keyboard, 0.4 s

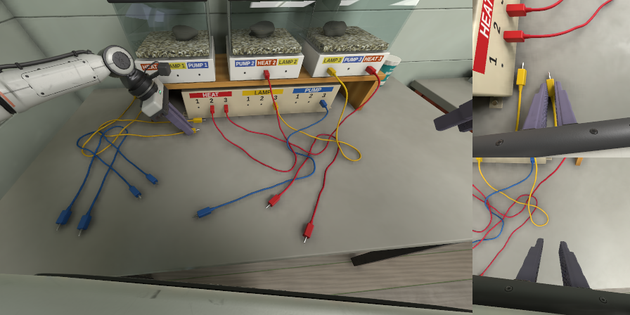R 402 200 243, 2 93 38, 100 0 -7, 30. L -166 397 448, 44 89 11, 24 0 -97, 13. Base. Head 4 51. Camera 414, 0 78 63, 100 0 0

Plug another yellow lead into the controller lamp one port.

L> d1 r46 q8 x13
